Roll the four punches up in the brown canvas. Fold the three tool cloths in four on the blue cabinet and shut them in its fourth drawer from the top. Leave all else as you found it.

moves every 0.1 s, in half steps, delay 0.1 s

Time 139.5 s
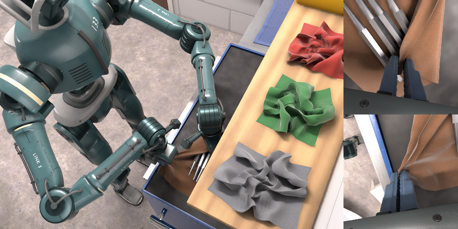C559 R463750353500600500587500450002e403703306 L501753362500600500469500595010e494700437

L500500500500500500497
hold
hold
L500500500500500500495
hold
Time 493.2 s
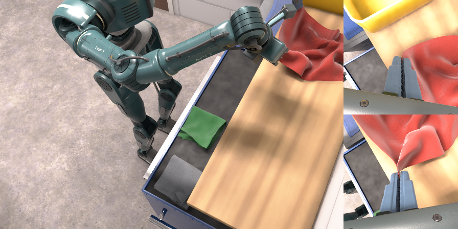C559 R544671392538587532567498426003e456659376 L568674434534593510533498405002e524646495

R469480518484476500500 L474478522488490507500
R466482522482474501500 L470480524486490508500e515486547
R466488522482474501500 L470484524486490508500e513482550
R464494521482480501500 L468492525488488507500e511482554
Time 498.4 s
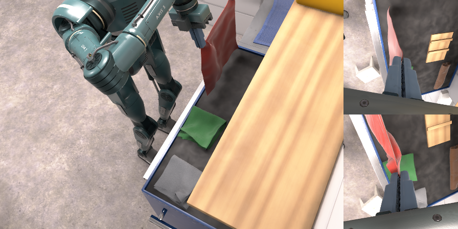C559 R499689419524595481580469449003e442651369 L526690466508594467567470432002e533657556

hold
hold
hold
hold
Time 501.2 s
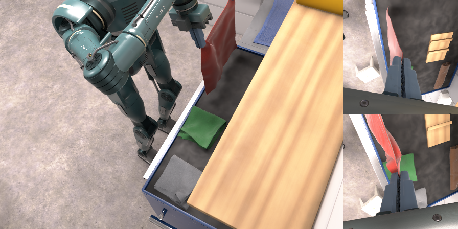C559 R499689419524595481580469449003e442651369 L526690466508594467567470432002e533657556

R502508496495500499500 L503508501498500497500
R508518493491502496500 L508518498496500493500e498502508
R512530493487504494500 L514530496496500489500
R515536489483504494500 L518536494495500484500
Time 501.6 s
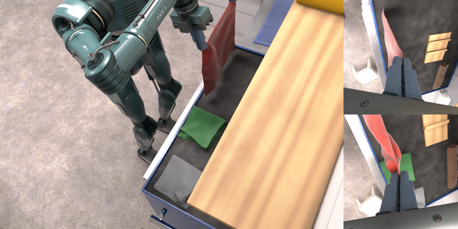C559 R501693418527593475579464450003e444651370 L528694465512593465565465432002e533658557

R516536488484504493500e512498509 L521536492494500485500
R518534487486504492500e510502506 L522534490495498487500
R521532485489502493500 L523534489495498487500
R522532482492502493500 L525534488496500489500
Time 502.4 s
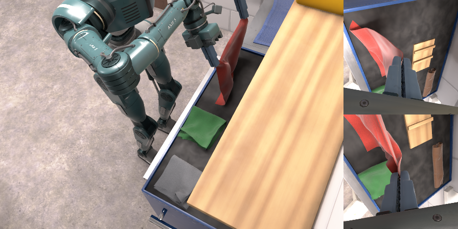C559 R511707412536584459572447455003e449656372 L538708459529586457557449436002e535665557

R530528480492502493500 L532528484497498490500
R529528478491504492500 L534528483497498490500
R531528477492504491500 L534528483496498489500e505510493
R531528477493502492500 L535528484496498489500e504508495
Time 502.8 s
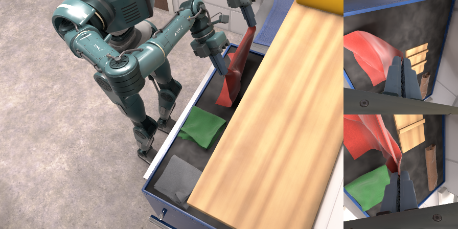C559 R518713408540579453567440457003e452659372 L545714455536582455554443438002e536668555

R529526478492502493500 L533526485496498489500
R529526478491502492500 L533526485496498489500
R529528478492502493500 L533528485497498490500
R527528479494504494500 L531528486498498492500
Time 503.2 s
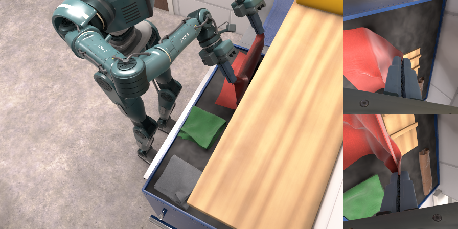C559 R525719404544574449564434460003e455663374 L551720451542577452550436441002e537672552

R527528479495504496500 L533526485498498492500
R529528478495502496500e511510507 L533526485499498494500
R528526477495502496500 L533528485499498494500
R528526477495502496500 L534526487499498494500
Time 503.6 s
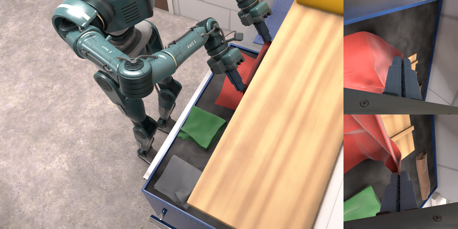C559 R531725400546570446560431461003e457666375 L558726448546574451547433442002e538675549

R529528478495502496500 L533526485499498494500
R529526478495502496500 L533526485498498492500e504510479
R530526476495502496500 L535526484498496492500
R528524477494502497500 L533522485499496494500
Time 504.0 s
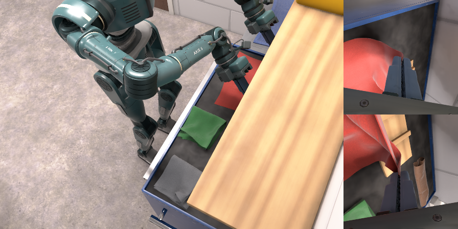C559 R538731396548567444558427463003e460670377 L565732444550571450544430444002e539678545

R522520482 L529520490500498496500
R517512485497504499500 L522514494500498496500
R507506489499504498500 L513506499
hold
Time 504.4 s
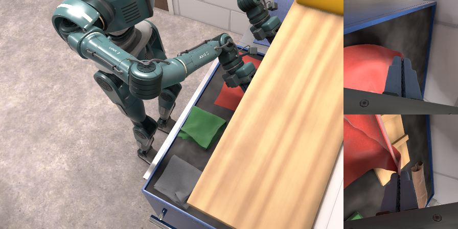C559 R542734394549566442556426464003e462673378 L569735441551569450543428445002e539681543

hold
hold
R496496500499502503500 L497498506
R490490506498504504500 L490494510503498501500
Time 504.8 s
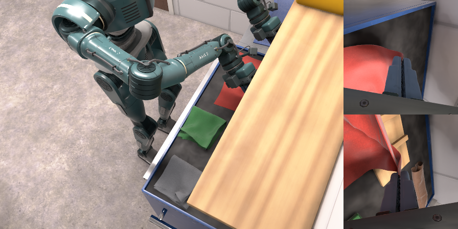C559 R542734394548566442557426463003e462673378 L568735441551569450543428445002e539681543

R483486510499504505500 L482488517504498502500
R475484512501504506500 L474484520505498504500
R471484514504504507500 L468484521506498506500
R470486513504502507500e496494498 L468486521504498507500e498484513
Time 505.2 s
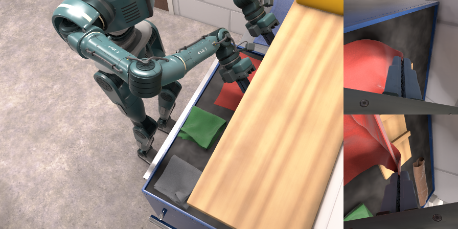C559 R537731398545568442559429462003e461671378 L562732445550572452545431443002e539679545

R469492514503502505500e494486497 L468494521503498505500e501486513
R468500516503502505500 L469502523503498505500
R468506516502500508500 L467508524504498507500
R468510516504500507500 L466514522506498506500
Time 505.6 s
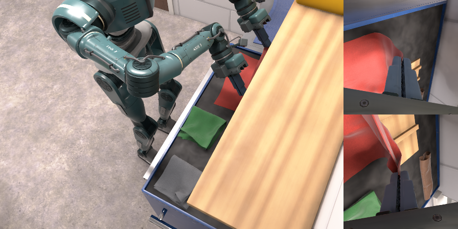C559 R530730401542571444562432460003e460669377 L555731449547575454549435442002e538677549

R468514516504502507500 L468516521506500506500
R468518516503502505500 L470518520503500505500
R470520515503502505500 L472520519503500505500
R473522513 L473522518
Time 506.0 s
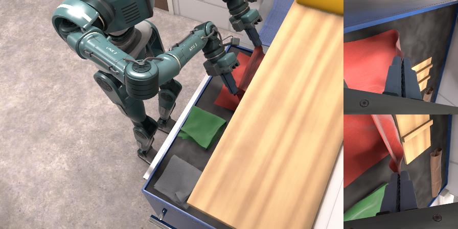C559 R523734405539574445564436458003e460671377 L548735453543578456551438440002e538679551

R475526512500500504500 L475528517505498504500e500502504
R477528511501500506500 L477530516503498505500
R477530511503500505500 L479530515502500503500
R479532512502502503500 L479534515502500503500
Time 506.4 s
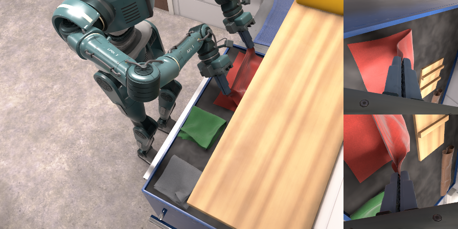C559 R518740408536576447567439458003e460674377 L542741457541580457553441440002e538681552

R480532509502502503500 L480534514504500502500
R480534509503500505500 L482534513504500502500e498524504
R480534509 L481534511502500503500e494536506
R483532510500500504500 L484534512502498503500e493540508
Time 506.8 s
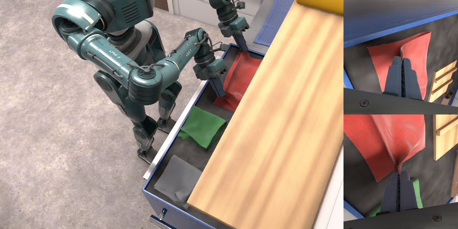C559 R513748411534578448568441456003e461678377 L537750460539582458555443438002e537687553

R486526508e506510506 L487528510502498503500e494532506
R490520503501502502500e504504502 L492520507e494524506
R494510501 L496510505503500501500e498512504
R497504499501500502500
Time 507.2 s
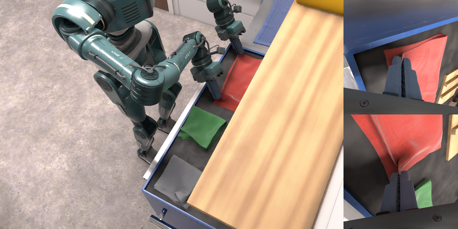C559 R511752412533579448568442456003e461680378 L536753461538583459556445438002e536692554

hold
L503500501500500500500
hold
hold
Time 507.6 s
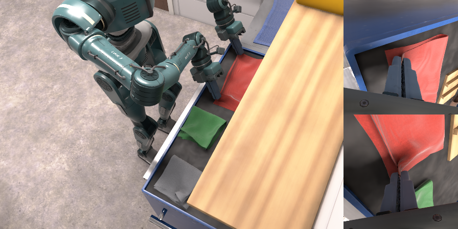C559 R511752412533579449569443456003e461680378 L536753461538583459555445438002e536692554

R497502502 L496502505
R491502505 L492504507
R490502506 L491504508
R491502505 L490502506500500500500e495512507
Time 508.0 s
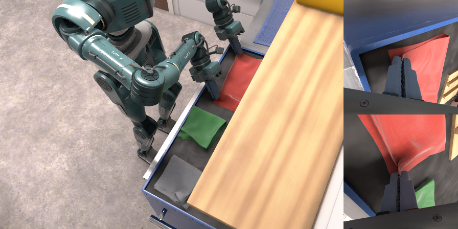C559 R510752413533579449569443456003e461680378 L534754462538583459555445438002e535693554

R494502501 L493502504
hold
hold
R499500498500500500511 L503498501500500500511
hold
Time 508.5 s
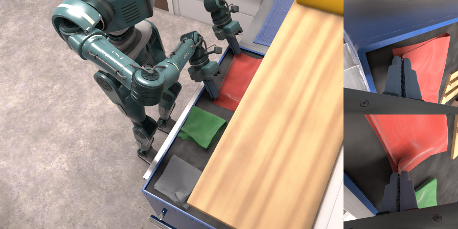C559 R509752413533579449569443456003e461680378 L533754462537583459555445438002e535694555

hold
hold
hold
R499498503 L496496500
R497494502500500500505 L494494501500500500505
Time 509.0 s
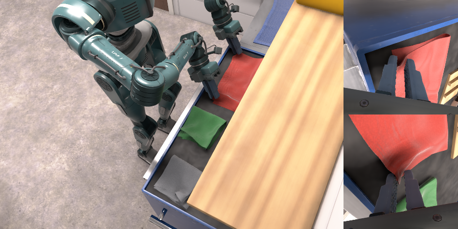C559 R509752413533579449569443456014e461680378 L533754462537583459555445438013e535694555

R495488503 L495490503
R493484504502500499505 L493484504503502501505
R490480503509498499500 L493478504508508502500
R489474502515498498500 L495474503514514501500
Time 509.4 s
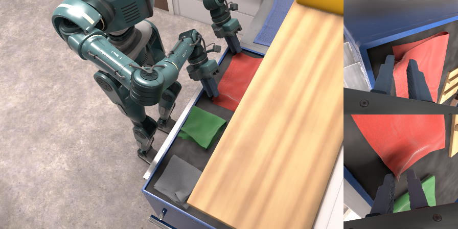C559 R508749414533580450569443455020e460679376 L532751463537584460555446436020e535692556

R489470497518498499500 L497470502519518501500
R489470493518500499503 L497472502521520500500
R490472490519504496500 L497478499519522501500
R490472487518508494500 L499484498518524499503
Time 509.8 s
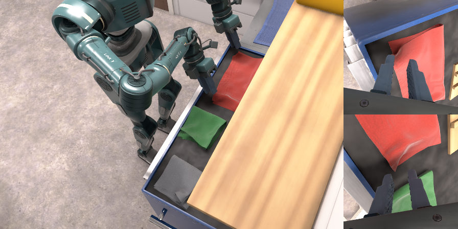C559 R505743413535585461568449448023e451675369 L531745464531589467545456422020e537686552

R491472484517510493500 L501486497518526499500
R490474483517510493500 L502488496518526499500e507474480
R488474479519508493500 L504488495518526499500
R486474476519508493503 L506488494518528499500
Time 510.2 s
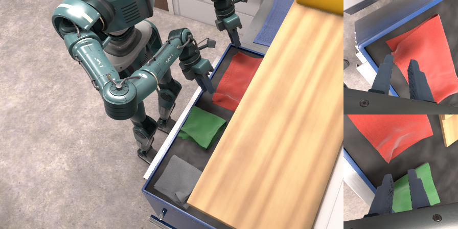C559 R503737410537588471562453437023e440674363 L532742463526593474527467410023e538681548

R486474476518510494500 L505490493516528500500
R487474473517510493500 L507492492516526500503
R486476471517510493500 L510492490518526499500
R485476467518510494500 L512492489518526499500
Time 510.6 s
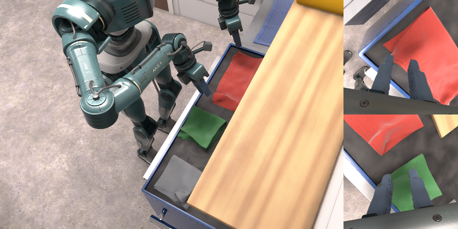C559 R500731404540590480555460426026e427674357 L533740461522596481507479402026e539678543

R484476465519510493500e432492486 L512496489518526499500
R483478463517508493500 L514496488515526498500
R487482470513506495503 L510498490513520499500
R490488478510506497500 L508500493509514499500
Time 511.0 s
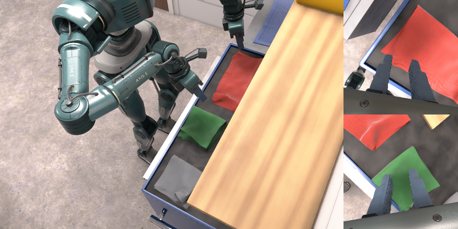C559 R497726396543590490547468418026e413673355 L536738459520597489487492401026e540676537

R496494489505504497500 L505500497504508500500
L502500499
R500500500
hold
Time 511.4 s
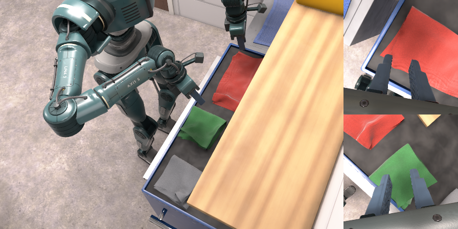C559 R496724394544589492545470416029e410673355 L536738458519598492482495402026e540676536

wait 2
L503502501500502500503
L504506500501504502500
L508508498501504502500
L508508498499506503500
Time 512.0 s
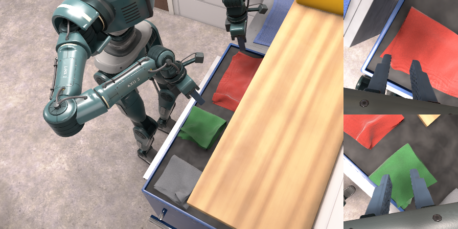C559 R496724394544589492545470416029e410673355 L537739458518598492480495402029e540677536

L508508498499506503500
L508506498501506502500
L506506499501506502500
L506508499499506503500
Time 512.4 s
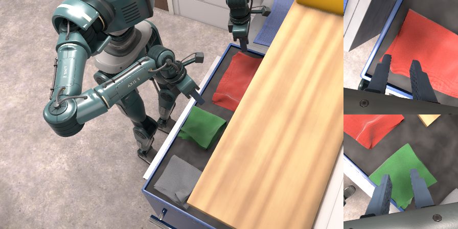C559 R496724394544589492545470416029e410673355 L539741457516598491476495403029e540678536

L508508498499506503500e500500500
L507508496501508502500e499498498
L505508497501508502500e501502497
L506508499500506504500e501504502
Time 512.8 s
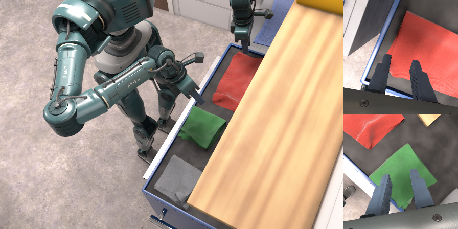C559 R496725394544589492545470416029e410673355 L540743457514599490470495405029e540678536

L508506498500506504500
L508508498501506502500
L505508497501508502500
L506510499500508504500
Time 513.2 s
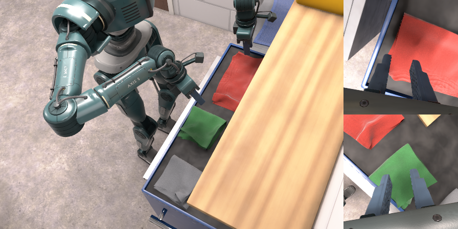C559 R496724394544589492545470416029e410673355 L542745456511599490465495406029e540679536

L506510499500508504500
L506508499499508503500
L505508497499508503500
L504508500500508504500
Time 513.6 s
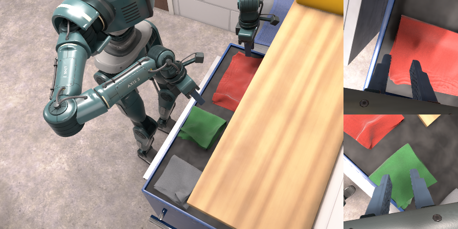C559 R496724394544589492545470416029e410673355 L543747456507599489460493409029e540680536

L504510500502508503500
L506510499501506502500
L503510498501504502500
L503510498499504503500
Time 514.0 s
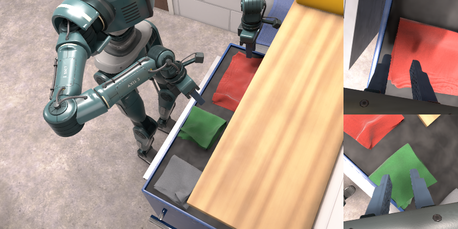C559 R496724394544589492545470416029e410673355 L544749456504599490456493411029e540681535

L504510500499504503500
L504510500
L503510498501502502500
L503510498502504503500
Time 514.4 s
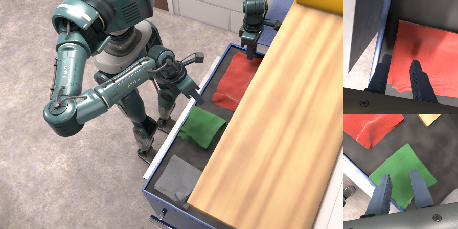C559 R496724394544589492545470416029e410673355 L545751455502599490454492412029e540683535

L503510501
L503510501501504502500
L504510500499504503500
L502510499499504503500
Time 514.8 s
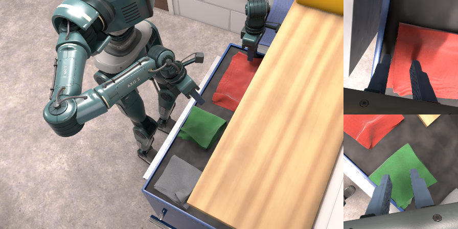C559 R496724394544589492545470416029e410673355 L546753455500600490451492413029e540684534

L500508500
hold
L500502500
hold
hold
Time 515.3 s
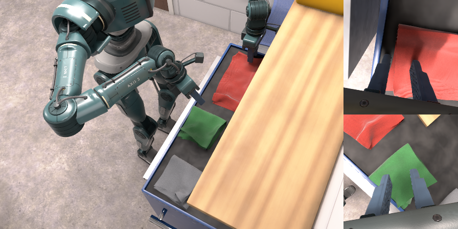C559 R496724394544589492545470416029e410673355 L546755455499600490450491414029e540685534

hold
L499502498501500502500
hold
L500504500
L501506502
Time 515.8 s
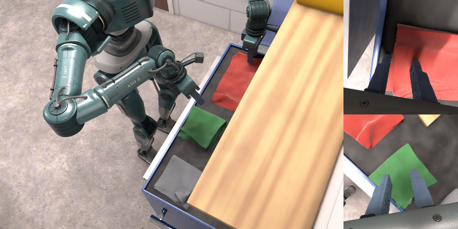C559 R496724394544589492545470416029e410673355 L546755455499600491450491414029e540685534

L500506500
L500506500
L500506500500502500500
L500506500
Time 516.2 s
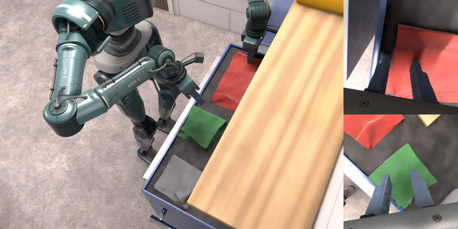C559 R496724394544589492545470416029e410673355 L546757455499600491450491414029e540686533

L500506500
L500500500
hold
hold
hold
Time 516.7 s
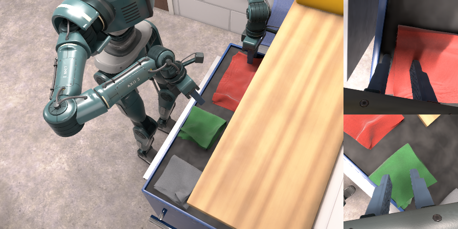C559 R496724394544589492545470416029e410673355 L546757455499600491450491414029e540686533

hold
hold
hold
L500504500
L500508500
L500510500
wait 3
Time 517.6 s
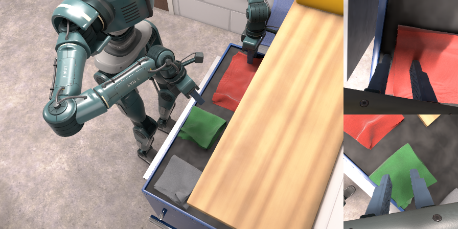C559 R496724394544589492545470416029e410673355 L546757455499600491450492414029e540686533

hold
L500510500498500501497
L499508498
L498508497500500500493
L496508493500500500493
L495508491498500501491
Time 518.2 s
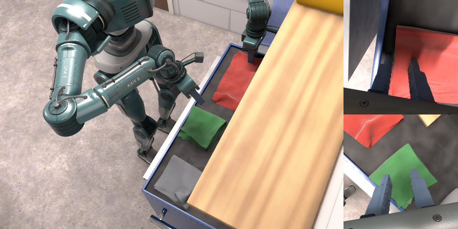C559 R496724394544589492545470416029e410673355 L546757455499600492450493414021e540686533

L496508493498500501495
L495508496499500503497
L495510496
L495510496500500500492
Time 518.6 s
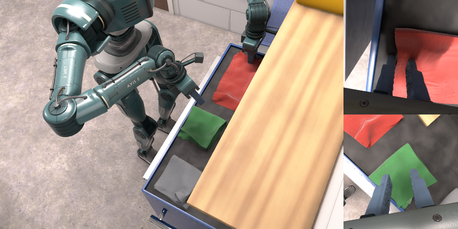C559 R496724394544589492545470416029e410673355 L545757454498600491450491414015e540686532

hold
L499510498500500500495
L498510497
L496510498
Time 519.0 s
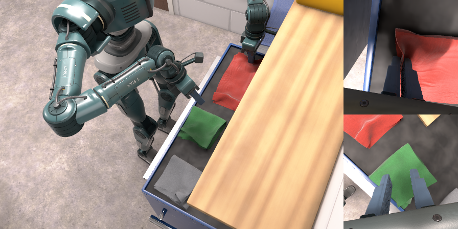C559 R496724394544589492545470416029e410673355 L545757453499600490450491414002e540686532

L496510498
L496510498
hold
hold
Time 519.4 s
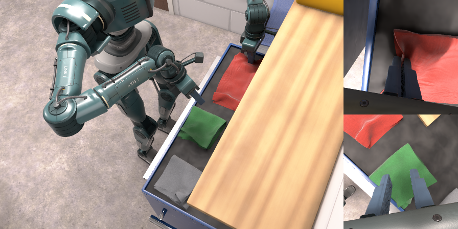C559 R496724394544589492545470416029e410673355 L545757453499600490450491414002e540686531

hold
L497502499
L497494499503502501500
L497486499
L498478497502500499500
L498476497
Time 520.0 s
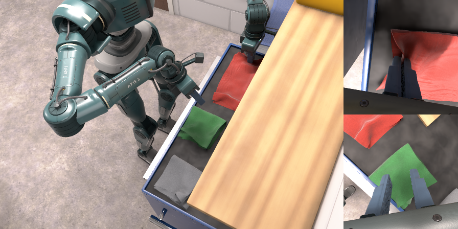C559 R496724394544589492545470416029e410673355 L544755453498600492450492414002e540685531

L497478495501500497500
L497478495502500496500
L496478493502500496500
L496482493
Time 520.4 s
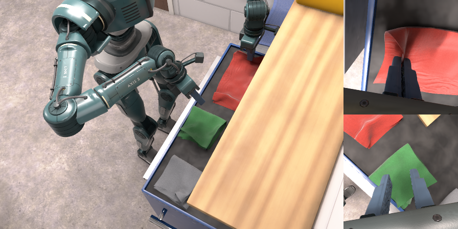C559 R496724394544589492545470416029e410673355 L544749452501600493450494414002e540683530

L497488495502500499500
hold
hold
hold
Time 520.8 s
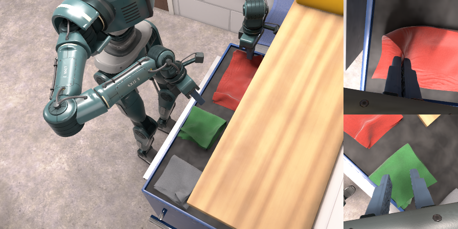C559 R496724394544589492545470416029e410673355 L543747451501600494449495414002e540682529

hold
L501504502
L503508505498500501500
L504514507
L505518509498500501500
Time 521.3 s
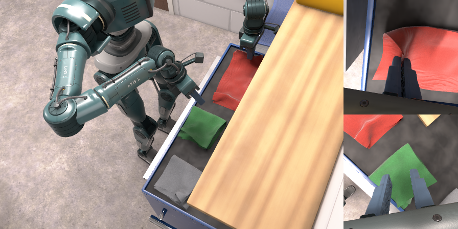C559 R496724394544589492545470416029e410673355 L544749451501600493450494414002e540683530

L504520507499500503500
L504518507
L501514506498500501500
L500512504
